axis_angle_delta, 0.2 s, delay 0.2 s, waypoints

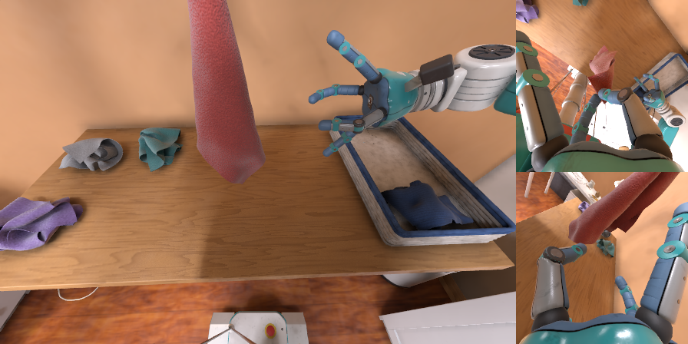R 430 -103 196, -1 97 -23, 100 1 1, 63, tips 0 -37 124, 98 0 107, 0 39 123, -98 0 107. L 413 67 399, 0 0 -100, 100 -9 0, 0, tips 0 3 121, 98 0 107, 0 -10 123, -99 0 106. Base. Head 0 48. Camera 155 0 354, 67 0 -74, 0 -100 0

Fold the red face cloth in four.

right position: 0.0 0.9 0.2; rotation: 0.99 0.13 0.00 1.0; gripper: 6.3; thumb: 0.0 0.0 0.0; index: 0.0 0.0 0.0; middle: 0.0 0.0 0.0; ring: 0.0 0.0 0.0
left position: -0.3 0.2 0.1; rotation: 0.00 0.00 -1.00 13.6; thumb: 0.0 -0.5 -0.3; index: 0.0 0.0 0.0; middle: 0.0 1.2 -0.7; ring: -0.1 0.0 -0.1
base: 0.1 0.0 0.0
head: 0.1 0.0
